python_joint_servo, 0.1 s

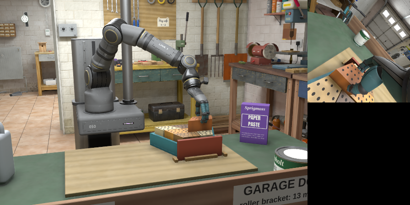R joints -15 36 43 95 -73 51 92, 459 337 970, 1 1 -100, 100 2 1, 43, tips 13 10 105, 17 66 105, 3 66 105. Torso joints 570. Base. Camera 1537 -127 1286, -94 25 -21, 26 97 -1
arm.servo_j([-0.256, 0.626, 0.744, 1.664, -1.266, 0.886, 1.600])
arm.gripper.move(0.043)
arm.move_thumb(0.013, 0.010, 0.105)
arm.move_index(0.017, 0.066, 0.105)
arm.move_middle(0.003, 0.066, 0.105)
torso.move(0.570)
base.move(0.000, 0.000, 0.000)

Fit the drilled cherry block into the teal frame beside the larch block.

arm.servo_j([-0.248, 0.642, 0.756, 1.678, -1.305, 0.886, 1.635])
arm.gripper.move(0.029)
arm.move_thumb(0.014, 0.032, 0.101)
arm.move_index(0.017, 0.052, 0.103)
arm.move_middle(0.004, 0.058, 0.103)
